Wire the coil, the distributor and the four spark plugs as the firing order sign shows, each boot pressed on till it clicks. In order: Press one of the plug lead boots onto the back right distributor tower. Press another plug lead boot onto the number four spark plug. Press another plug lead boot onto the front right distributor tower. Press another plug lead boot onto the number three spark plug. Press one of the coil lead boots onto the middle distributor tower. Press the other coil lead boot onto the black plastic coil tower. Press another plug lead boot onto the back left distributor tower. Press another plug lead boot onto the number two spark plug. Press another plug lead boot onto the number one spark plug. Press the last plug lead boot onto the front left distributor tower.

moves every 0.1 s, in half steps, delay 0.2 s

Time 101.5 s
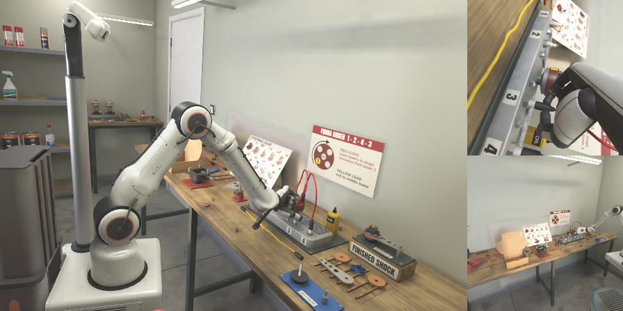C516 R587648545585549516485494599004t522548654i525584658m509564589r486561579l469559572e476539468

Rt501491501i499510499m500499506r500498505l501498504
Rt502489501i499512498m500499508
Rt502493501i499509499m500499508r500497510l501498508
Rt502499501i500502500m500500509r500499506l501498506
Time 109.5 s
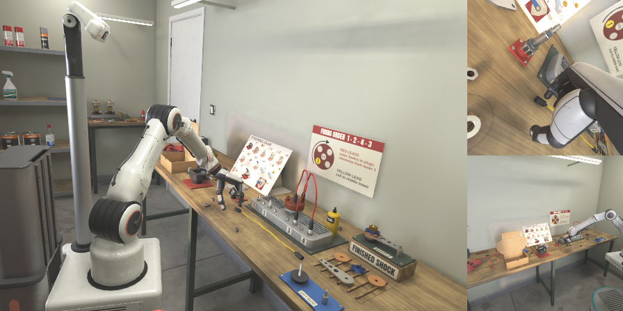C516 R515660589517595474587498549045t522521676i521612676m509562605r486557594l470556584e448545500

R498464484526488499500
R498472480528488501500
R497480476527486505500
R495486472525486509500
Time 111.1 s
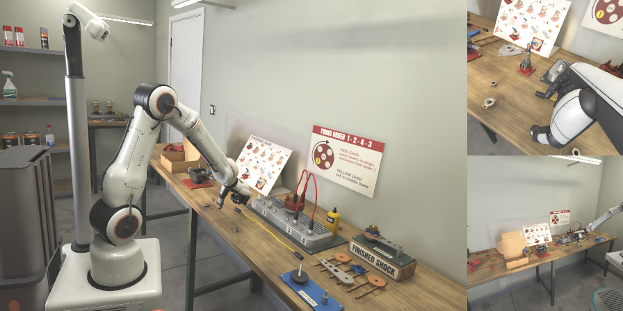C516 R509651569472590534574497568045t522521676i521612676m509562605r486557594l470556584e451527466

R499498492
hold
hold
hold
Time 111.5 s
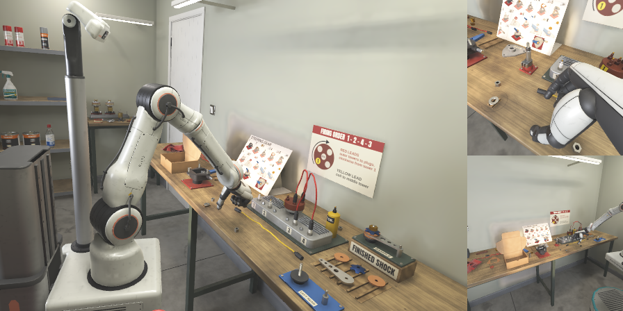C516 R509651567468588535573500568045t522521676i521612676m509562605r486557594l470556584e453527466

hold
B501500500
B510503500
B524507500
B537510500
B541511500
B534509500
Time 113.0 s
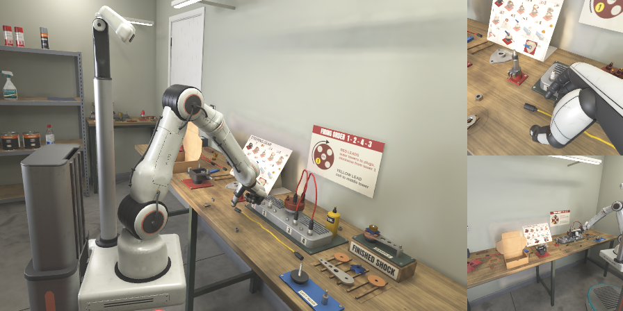C516 R526651577468588535573500568045t522521676i521612676m509562605r486557594l470556584e469527475

R500508498t500501498i500496494
R500518498t500505492i501491484
R498526498t501510483i502489481
R498528498502502500500t501508482i502490487
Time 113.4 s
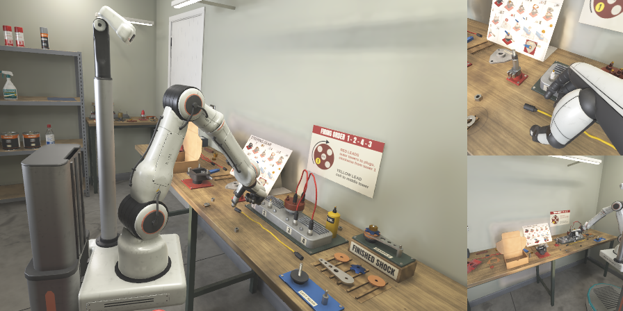C516 R526652577468588535573500568042t522522675i521609673m509562605r486557594l470556584e470528477

R498528498t501503490i502491495
R498522498500502500500t501505494i501497499
R498510498t500504498i500497500
R500502496t501508498i500498500
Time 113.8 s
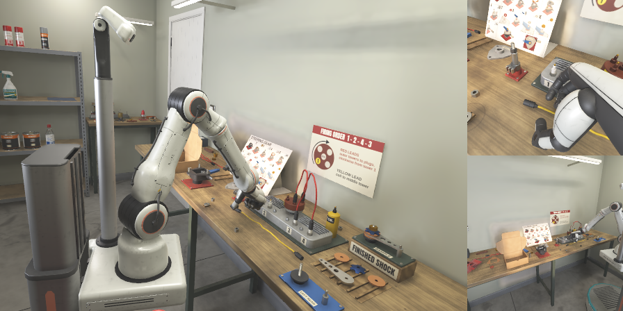C516 R525658577468588535574500568026t523531657i524596656m509562605r486557594l470556584e473530479

Rt500504501i501493498m500500498r500500499l500500499
Rt501502500i500499500m500501500r500500501l500499500
R498500500t501503498i501496498r500500499
R497508512t500501499i499502501m500500501r500500501
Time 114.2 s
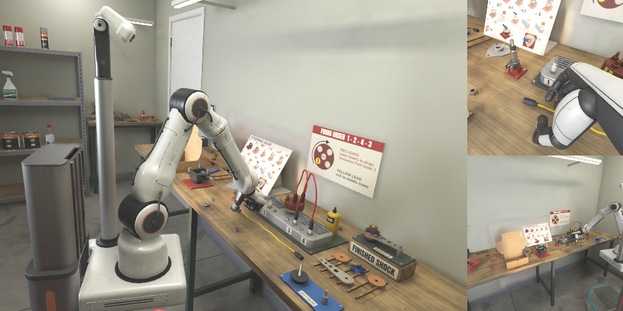C516 R526659577468588535574500567017t524538655i525592656m509561604r486557593l470556584e473530480

R497518526t500504498i500496499m500500499r500500499l501501499
R497532543500502500500t500500501i499502501m500500501r500500501l501500500
R496542553500504498500m500500501
R495542545l500500501
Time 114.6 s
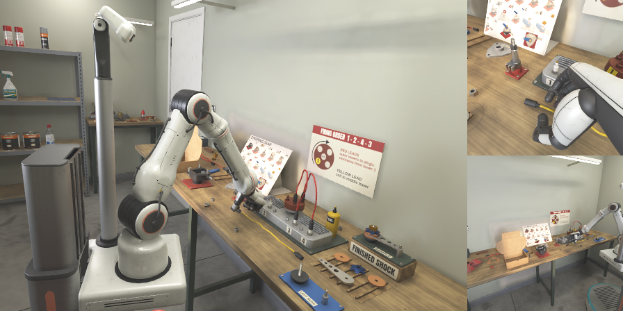C516 R525663581468588535574500567014t524541654i525591656m509562604r486557593l470555584e476533485

R493534527
R495522511
R498514504
hold
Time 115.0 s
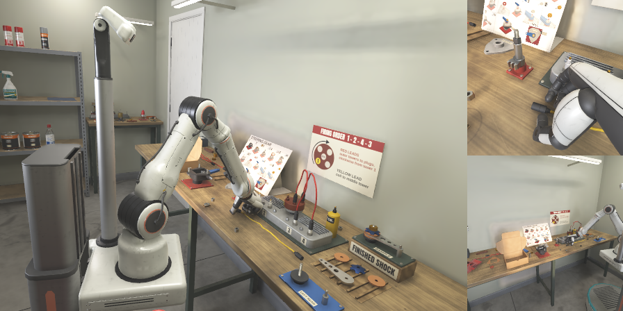C516 R524672590469588535575500566016t524540655i524593656m509562606r486557594l470555585e479538492

hold
Rt500503500i500498500
Rt500506500i501496500
Ri501495500
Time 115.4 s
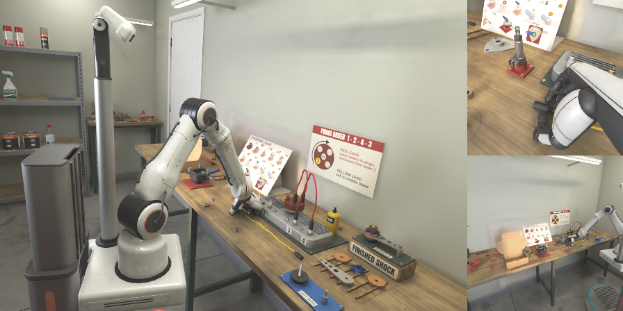C516 R524672590469588536575499566015t525540654i524592656m509562606r486557594l470555585e479538492

Ri500496500
Ri500496501
Ri500496501
Rt499502500i500495500
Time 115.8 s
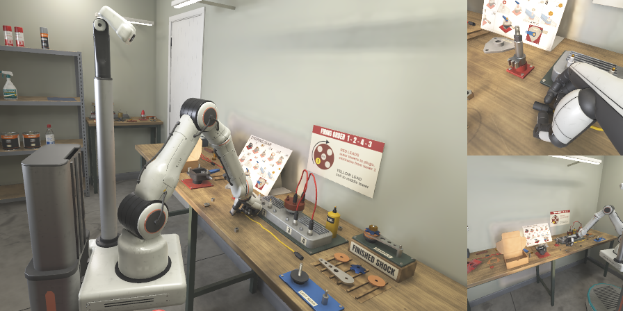C516 R524672590469588536575500566007t525546654i525587656m509562605r486557594l470555585e480538492

R498502496t499503500i500495500
Rt499504500i500495500
Rt500501500i501498499r500500499
Rt501508496i502492495m500500496r500501496l500500497
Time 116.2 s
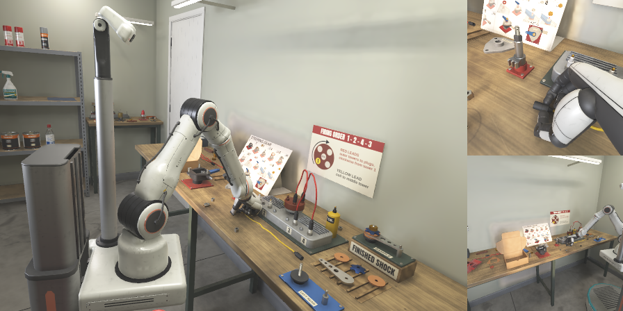C516 R524672590469588536575500566004t525547654i525583657m509562605r486557594l470555585e479538492

Rt502515493i503486491m500499495r500500496l501500496
Rt502517492i503484491r500500496l501501496
Ri503484492m500500495r500500496l501501496
R500500498t501516493m500500495r500500496l501501496
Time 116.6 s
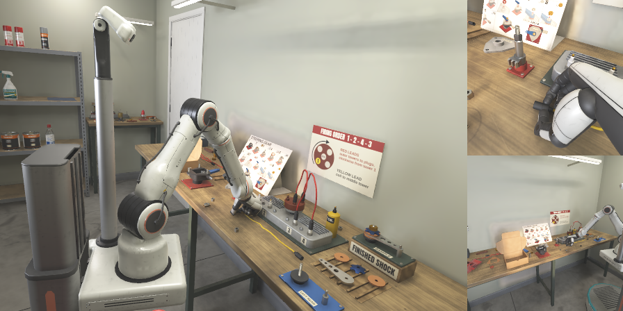C516 R524673590469588535575500566001t525549653i526581655m509561601r486557590l470556581e480538493

Ri502484492r500501496
Rm500500496r500501496l500501497
Rm500500496r499501496l500501497
R500496498
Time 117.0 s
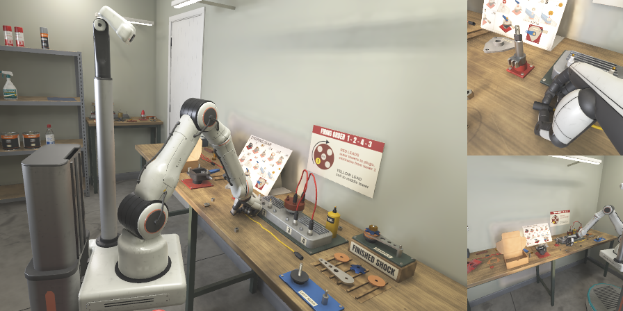C516 R524673590469588535575500566000t525549653i528581656m509561596r486558585l470557577e480538493

R502490496t502516493m500501496r499501497l500501497
R501480494t502514494i501485492r500501497
R503470492502502500500t502510497i500489495m500501497l500501497
R505460489502502498500t502506498i500493497m500502498r500502498l500501498
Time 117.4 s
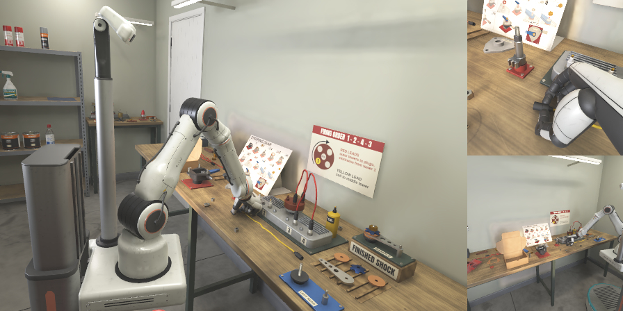C516 R524671590469588535575500566001t524549653i527581656m509562591r486559581l469558573e479537491

R506452485502502496500
R508440481503502492500t501508497i501492496r499502499
R510434479501504490500t501507497i501493496
R510430477499506488500t501509496i501491495l500500501
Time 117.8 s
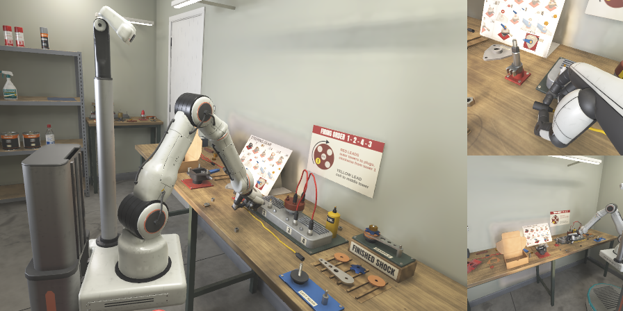C516 R526661587473589538576496564003t525549654i526582657m509564588r486560579l469560572e474532485

R510426479496508484500t502511495i502489494
R510428477494508483500t502513495i503488494
R510430477492508481500t502514494i503486492l501500500
R510434477489510477500t502516493i503484491
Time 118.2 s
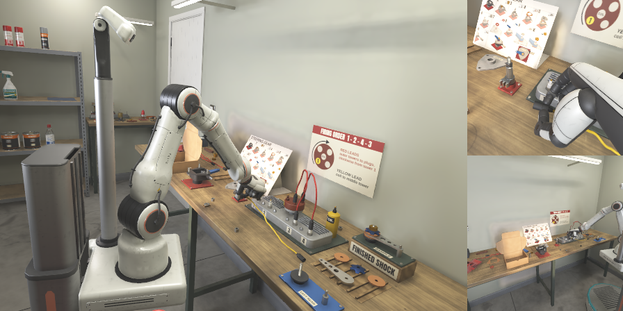C516 R530645583485592537579488560002t525549654i526581656m509564588r485561579l468560572e464526475

R508440479487512475500t502516493
R508446481485514473500t502518492i503482490
R508448483485514471500
R506450483485514471500
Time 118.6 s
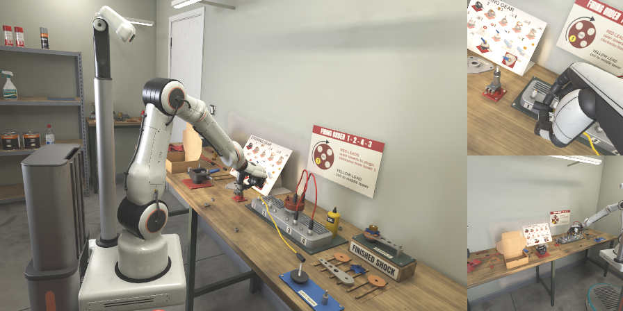C516 R533632578505596529582479554002t525549654i526581656m509564588r485561579l468560572e455523466

R506452485483514472500
R506454485483516472500
R506454485483516474500
R506452485483516474500
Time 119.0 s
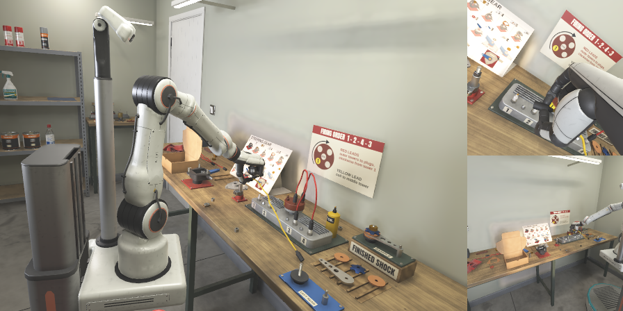C516 R536622574528595516582468548002t525549654i526581656m509564588r485561579l468560572e451522463

R506450483483518474500
R506446483487518473500
R508444481489518475500
R512438479491516477500
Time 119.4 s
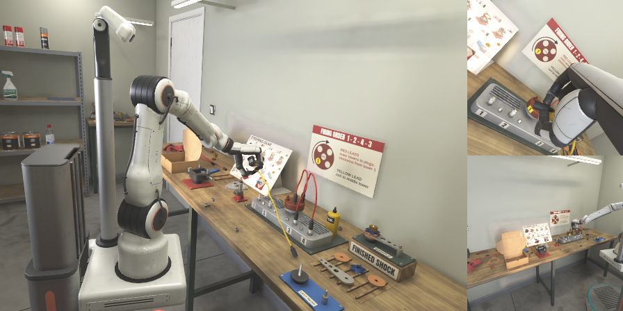C516 R538610569547588501580457541002t525549654i526581656m509564588r485561579l468560572e449522463

R514436478494516481500
R516434478496516482500
R518434478496514482500
R518438478494512485500
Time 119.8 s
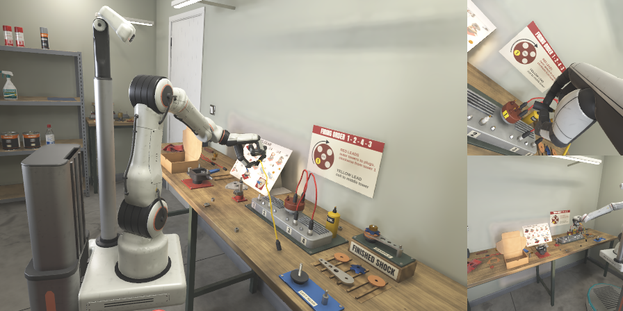C516 R542596564559580491577447534002t525549654i526581656m509564588r485561579l468560572e449522463

R518440480495512487500
R520446482493512487500
R521456486489512487500
R521464490485512490500
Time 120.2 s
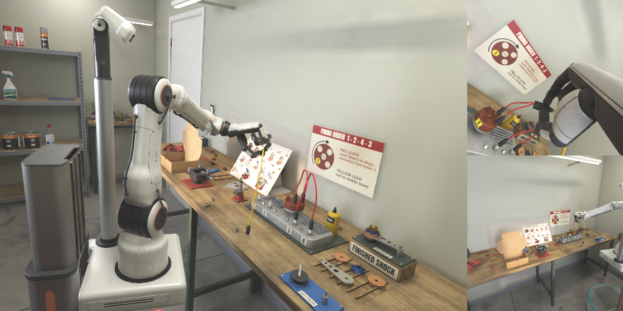C516 R546583560566573483574440530002t525549654i526581656m509564588r485561579l468560572e449522463

R519472492481512490500
R519480494477514490500
R518488496473514491500
R516490498473512493500
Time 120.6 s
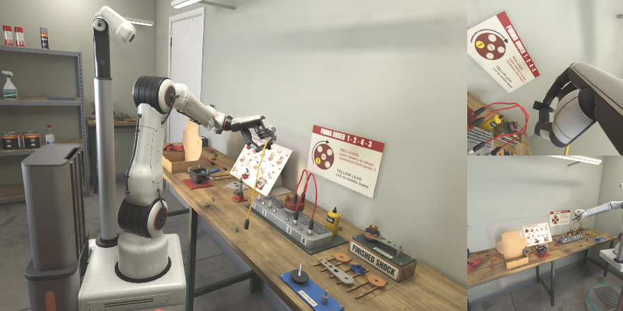C516 R551576557568565467573439531002t525549654i526581656m509564588r485561579l468560572e451523469

R514490498475510493500
R514492498477508494500
R512494499479508496500
R508494497484506498500
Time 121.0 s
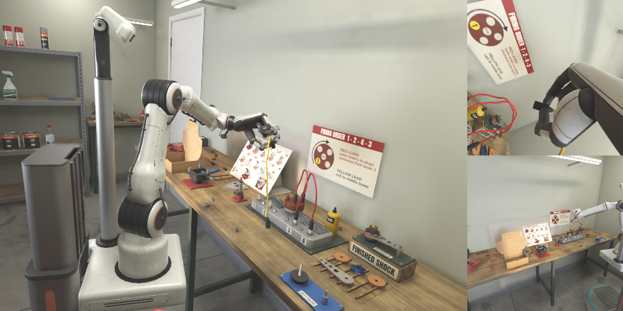C516 R554574557568554450573443537002t525549654i526581656m509564588r485561579l468560572e454525478

R506496497488504499500
R504496496492502499500
R504496498496502500500
R502496498498500500500
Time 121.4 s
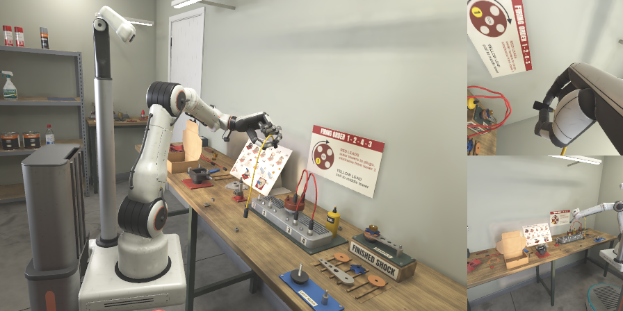C516 R556573556566548442574446540002t525549654i526581656m509564588r485561579l468560572e455527482

hold
R498498496
hold
hold
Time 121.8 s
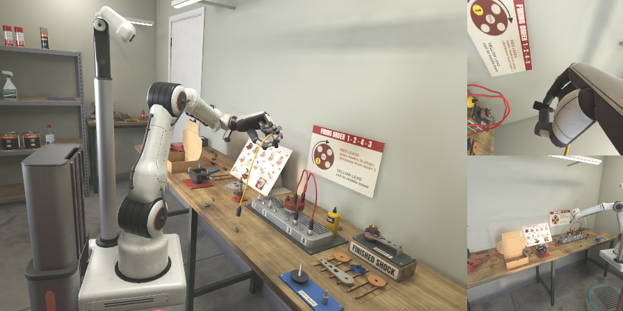C516 R556573556566548442574446540002t525549654i526581656m509564588r485561579l468560572e456527482

hold
hold
hold
hold
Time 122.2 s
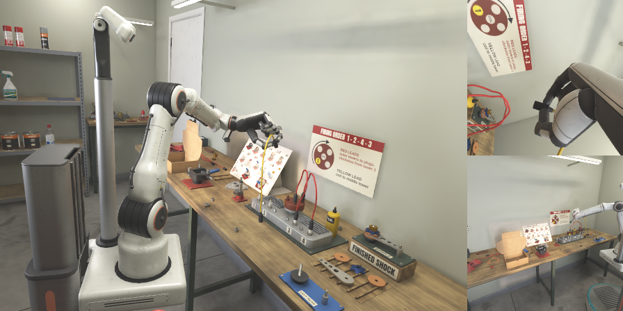C516 R556573556566548442574446540002t525549654i526581656m509564588r485561579l468560572e456527482

hold
hold
hold
hold
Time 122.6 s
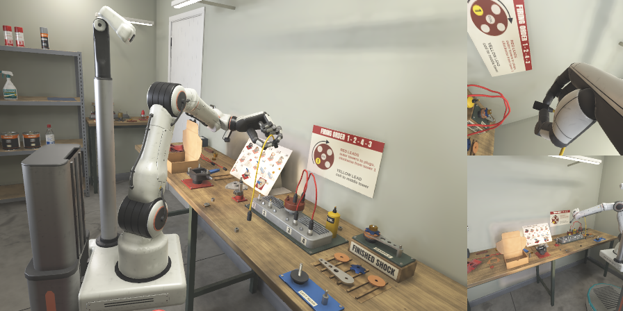C516 R556573556566548442574446540002t525549654i526581656m509564588r485561579l468560572e456527482

hold
hold
hold
hold
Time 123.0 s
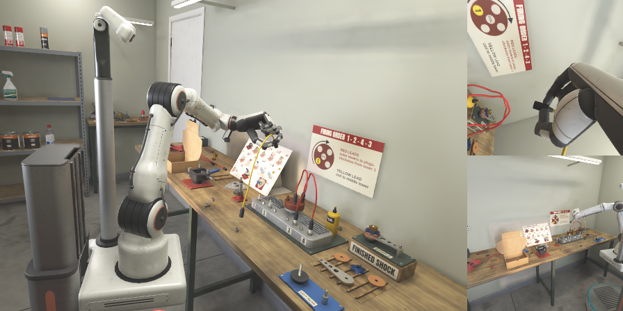C516 R556573556566548442574446540002t525549654i526581656m509564588r485561579l468560572e456527482

hold
hold
hold
hold
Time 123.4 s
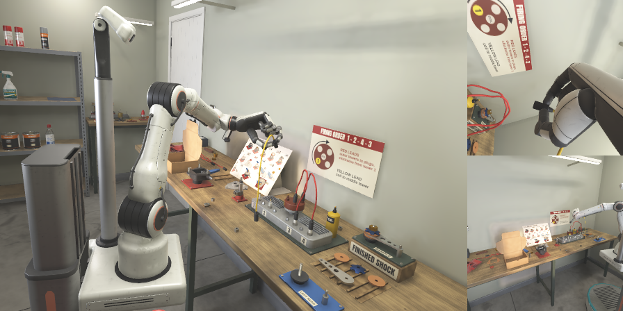C516 R556573556566548442574446540002t525549654i526581656m509564588r485561579l468560572e456527482

hold
hold
hold
hold
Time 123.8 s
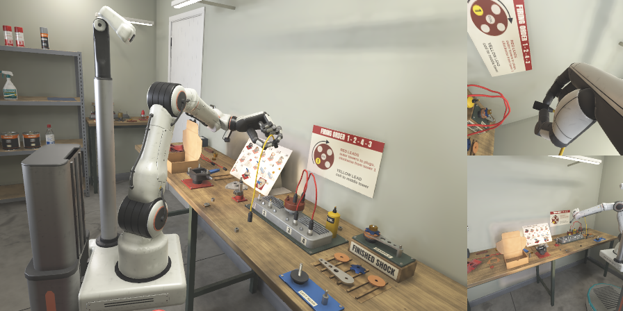C516 R556573556566548442574446540002t525549654i526581656m509564588r485561579l468560572e456527482

Rt503518492i503483491
hold
hold
hold
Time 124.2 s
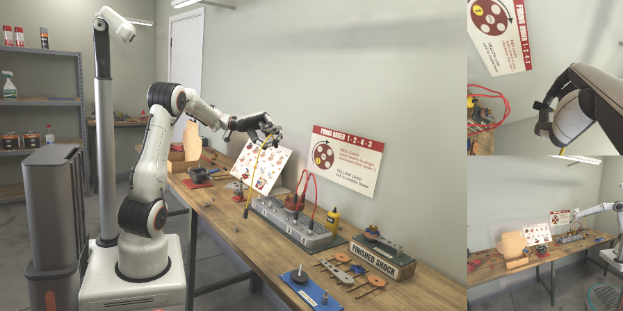C516 R556573556566548442574446540002t526550654i526581656m509564588r485561579l468560572e456527482

hold
hold
hold
hold
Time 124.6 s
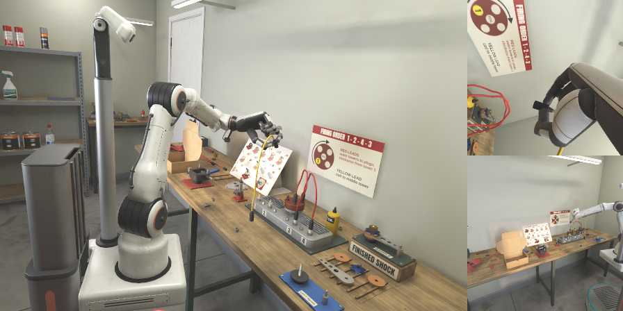C516 R556573556566548442574446540002t526550654i526581656m509564588r485561579l468560572e456527482

hold
hold
hold
hold
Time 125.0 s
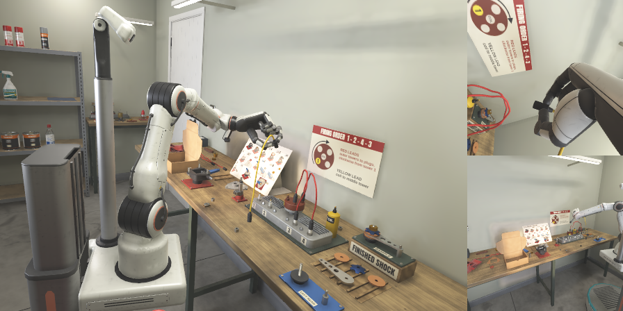C516 R556573556566548442574446540002t526550654i526581656m509564588r485561579l468560572e456527482

hold
hold
hold
hold
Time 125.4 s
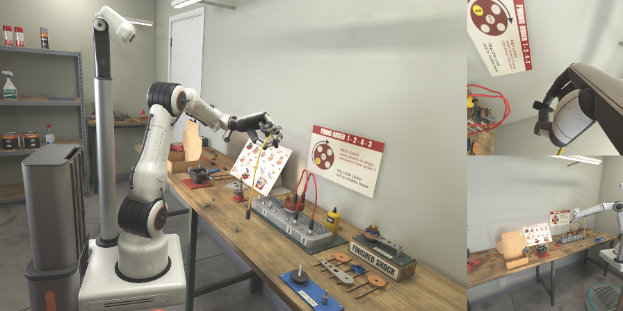C516 R556573556566548442574446540002t526550654i526581656m509564588r485561579l468560572e456527482

hold
hold
R502506496
R504516496
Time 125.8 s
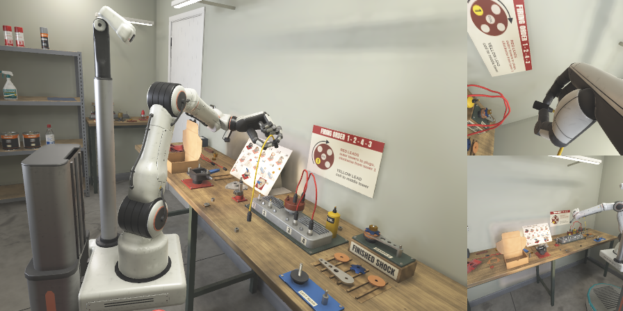C516 R556573556566548442574446540002t526550654i526581656m509564588r485561579l468560572e456527482

R505532493
R507544493
R511556493498500502500t502513495i503486493
R514568497495500507500
